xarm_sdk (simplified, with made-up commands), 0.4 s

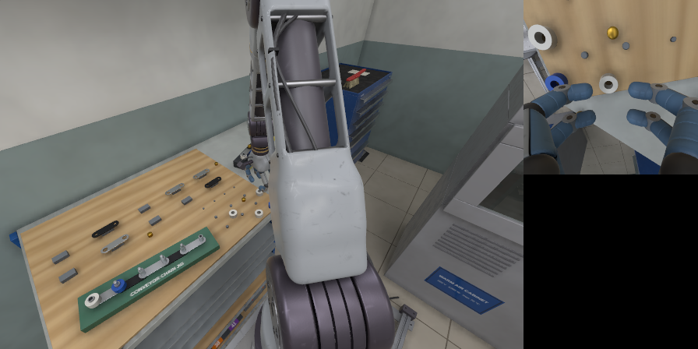R 641 -311 56, 0 1 -100, 98 -18 0, 38, tips 18 -27 130, 18 27 131, -18 27 130, -18 -27 130. Base. Camera 242 127 604, 51 -57 -65, -74 -67 0
arm.set_servo_cartesian([641.3, -311.2, 56.4, 180.0, -0.4, 79.6])
arm.set_gripper_position(257)
arm.move_thumb(18.4, -26.8, 130.1)
arm.move_index(18.4, 27.3, 130.7)
arm.move_middle(-18.4, 26.9, 130.3)
arm.move_ring(-18.4, -26.6, 130.3)
base.move(0.0, 0.0, 0.0)

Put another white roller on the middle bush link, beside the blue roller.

arm.set_servo_cartesian([640.9, -326.8, 35.4, 179.9, -0.1, 79.6])
arm.set_gripper_position(259)
arm.move_thumb(18.4, -27.7, 130.2)
arm.move_index(18.4, 27.3, 130.6)
arm.move_middle(-18.4, 27.1, 130.3)
arm.move_ring(-18.4, -26.7, 130.3)
